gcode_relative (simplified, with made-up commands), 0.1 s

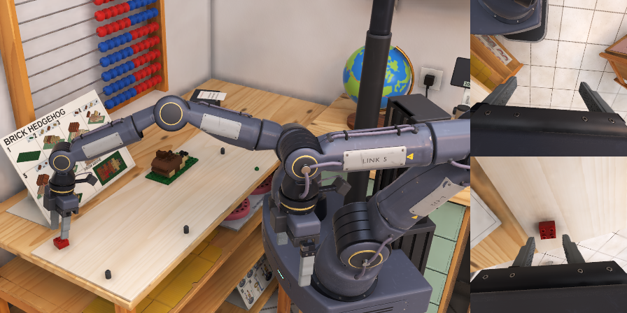R 705 -302 62, 18 10 -98, -47 88 0, 47. L 241 270 337, 0 0 -100, 0 100 0, 110. Base. Camera 564 1016 1021, -23 -83 -50, -97 26 1

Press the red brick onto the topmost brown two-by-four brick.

G4 P0
